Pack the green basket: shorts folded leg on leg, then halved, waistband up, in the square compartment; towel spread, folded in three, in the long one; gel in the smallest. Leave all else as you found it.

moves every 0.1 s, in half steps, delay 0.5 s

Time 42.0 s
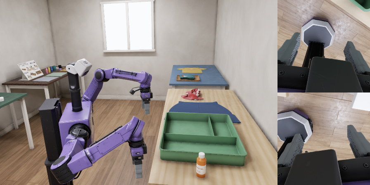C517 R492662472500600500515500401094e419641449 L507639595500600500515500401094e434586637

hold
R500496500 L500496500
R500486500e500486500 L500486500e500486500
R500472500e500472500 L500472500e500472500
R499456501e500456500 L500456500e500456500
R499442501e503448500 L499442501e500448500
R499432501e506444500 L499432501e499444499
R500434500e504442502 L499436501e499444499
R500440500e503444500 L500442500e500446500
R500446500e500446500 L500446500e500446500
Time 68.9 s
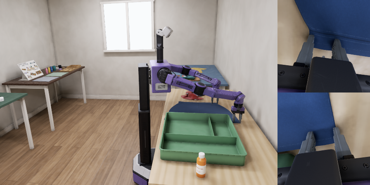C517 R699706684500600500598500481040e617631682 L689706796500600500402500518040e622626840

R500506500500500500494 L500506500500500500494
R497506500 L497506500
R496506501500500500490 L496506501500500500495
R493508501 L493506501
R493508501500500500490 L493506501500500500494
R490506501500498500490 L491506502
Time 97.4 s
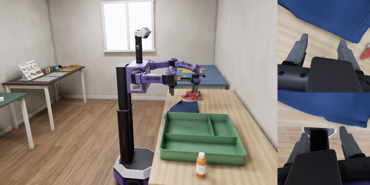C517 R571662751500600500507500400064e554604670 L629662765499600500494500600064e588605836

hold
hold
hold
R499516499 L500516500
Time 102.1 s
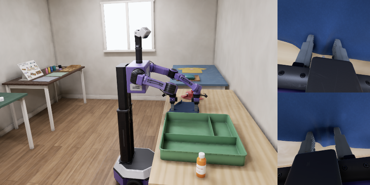C517 R576706762500600500482500402042e558628684 L630706752500600500519500598042e585629819

hold
R500504500500500500492 L501508501500500500493
hold
R501506499 L500506500
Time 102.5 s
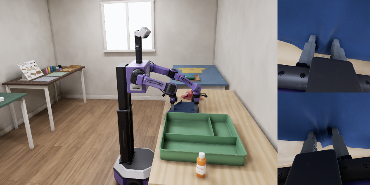C517 R576706762500600500482500402034e558628683 L630706752500600500519500598034e585629819

hold
R500506497500500503492 L500508500499500501491
hold
hold
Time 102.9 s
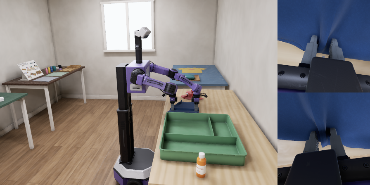C517 R575706762501600500482500402027e558627683 L630706752500600500519500598028e585629818

R501506499500500500500
R501506499500500500490 L501506501501500501492
R501506499500500500490
R500508497499500501493 L501508501
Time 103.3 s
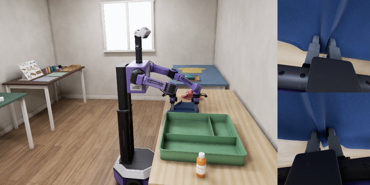C517 R575706762500600500482500402021e558627683 L630706752500600500519500598020e585629819

R500508497499500501493
R499506499 L500508500500500500493
L500508500500500500493
hold
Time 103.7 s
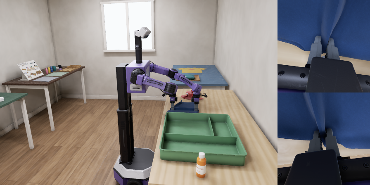C517 R576705762501600500482501402013e558627683 L630706752500600500519500598014e585629819

hold
hold
hold
hold
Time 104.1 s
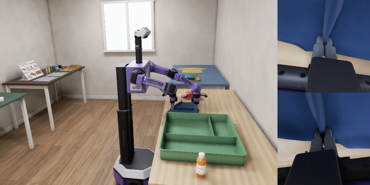C517 R576705762500600500482500402008e558627683 L630706752500600500519500598006e585629819

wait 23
R499508499
hold
R499506499
hold
hold
hold
hold
R499508499
hold
R499506499
hold
hold
hold
hold
R499508499
hold
R499506499
hold
hold
hold
R499508499
hold
R499506499
hold
hold
hold
hold
hold
R499502499 L500500500
R499496499 L500494500
R499486499 L503486500
R499478499 L503478500500500500490
R500468500 L501468501
R500462500e502482493 L500462500
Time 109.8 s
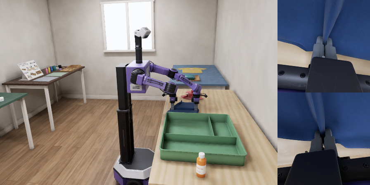C517 R576705762500600500482500402008e559627684 L630706752500600500519500598006e585629819

R499458501 L500458500
R499458501 L501458499
R500462500 L500462500
R499468501 L500466500
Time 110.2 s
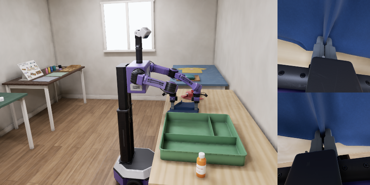C517 R576703762500600500482500402008e559625683 L630703752500600500519500598004e585628819

R499480501 L501478501
R499490501
hold
hold
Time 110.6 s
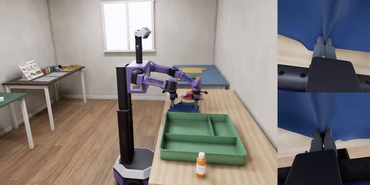C517 R576696762500600500482500402008e559622682 L630697752500600500519500598004e586624821

hold
hold
R499490499 L500488500
R499478499 L500476500499498499500e503496506
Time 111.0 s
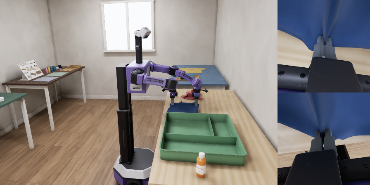C517 R576693762500600500482500402008e560619682 L630693752500600500519500598004e587622822

R499464499e499486493 L500462500
R499454501 L500452500
R499446501 L500444500
R499438501 L500438500
R499434499e500460494 L500434500
R499432499e499462493 L500432500
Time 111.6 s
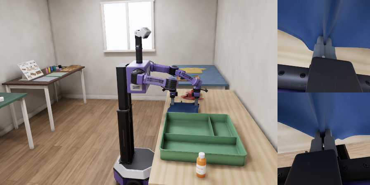C517 R576691762500600500482500402008e560618682 L630692752500600500519500598004e587621822

R500432500e497462494 L500430500e503468503
R499432501e497458497 L500428500e501468501
R499432501e497460497 L500430500e503470500
R499430501e497474497 L500428500e501466499
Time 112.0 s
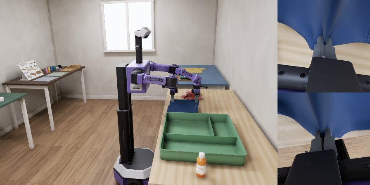C517 R576683762500600500482500402008e560613681 L630683752500600499518501598004e587617824

R499430501e494458497 L500430500e501464499
R499432501e493454498 L499430499e502464496
R499430499e492446500 L500430500e499464496
R497432500500500500500e490454498 L500428500e499462496
